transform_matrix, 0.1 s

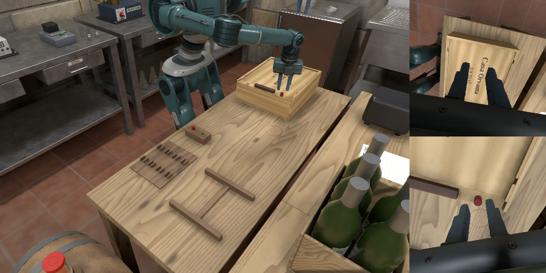R 479 21 948, 0 0 -100, 86 51 0, 26. L 359 359 1167, -1 0 -100, 100 -1 -1, 26. Base. Camera 891 -1002 1537, -49 60 -63, 77 64 0
right matrix: -0.511 0.860 -0.004 0.479 0.860 0.511 -0.001 0.021 0.002 -0.004 -1.000 0.948; gripper: 0.026
left matrix: 0.006 1.000 -0.008 0.359 1.000 -0.006 0.002 0.359 0.001 -0.008 -1.000 1.167; gripper: 0.026
base: 0.000 0.000 0.000

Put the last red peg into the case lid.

right matrix: -0.533 0.846 -0.004 0.469 0.846 0.533 -0.001 0.004 0.002 -0.004 -1.000 0.967; gripper: 0.032
left matrix: 0.008 1.000 -0.008 0.359 1.000 -0.008 0.000 0.359 0.000 -0.008 -1.000 1.167
